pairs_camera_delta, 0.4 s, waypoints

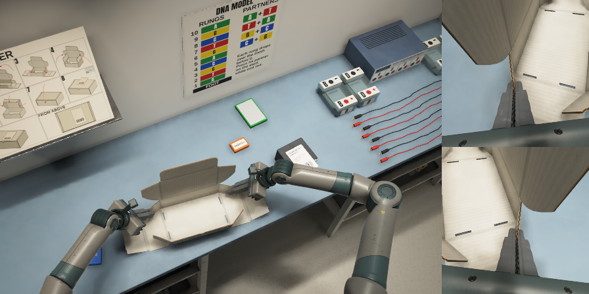R 37 165 1838, -68 31 67, 12 -85 51, 2. L -258 242 1775, 42 2 91, 69 64 -33, 2. Base. Camera 1685, 5 -52 -85

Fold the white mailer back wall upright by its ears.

R: position x=-10 y=+18 z=-11 rotation rx=-3.1 ry=+16.3 rz=+20.6 grip=-2 | L: position x=+21 y=+9 z=-5 rotation rx=-2.2 ry=-14.7 rz=-22.0 grip=-2 | base forward=+0 left=+0 turn_left=+0.0
